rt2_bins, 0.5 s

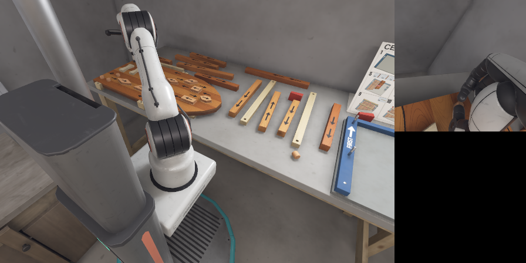R 543 679 903, 1 1 -100, 71 71 2, 1, tips 24 49 155, 26 79 157, 9 64 89, -15 61 80, -31 59 73. Base. Camera -234 -299 1409, 60 41 -69, 55 -83 -1

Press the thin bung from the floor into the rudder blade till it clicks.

0 128 128 126 128 128 128 255 128 128 128 128 128 128 128 128 128 128 128 128 128 128 128 128 128 128
